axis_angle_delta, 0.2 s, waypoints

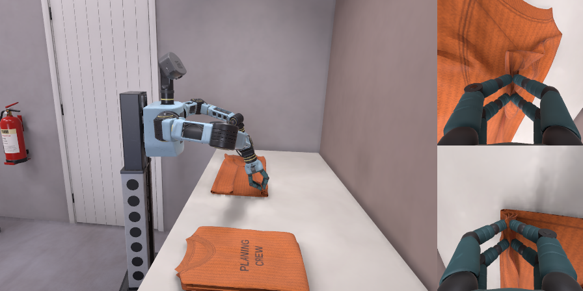R 496 -147 41, 38 -6 -92, -91 12 -39, 0, tips 18 -11 129, 19 5 127, -19 8 128, -19 -8 129. L 499 336 75, 31 6 -95, 94 16 31, 0, tips 18 11 129, 19 -4 127, -19 -7 128, -19 9 128. Base. Camera 213 -1352 544, 6 97 -24, 100 -6 1

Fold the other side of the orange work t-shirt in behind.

right position: -0.8 0.1 -0.6; rotation: -0.09 -0.92 -0.39 6.1; thumb: 0.0 2.3 -1.3; index: 0.0 -3.1 -2.3; middle: 0.0 -3.3 -2.5; ring: 0.0 3.5 -2.6
left position: -1.3 0.1 -2.4; rotation: 0.10 -0.66 0.74 7.5; thumb: 0.0 -2.4 -1.4; index: 0.0 3.1 -2.4; middle: 0.0 3.3 -2.5; ring: 0.0 -3.4 -2.5
base: 0.0 0.0 0.0
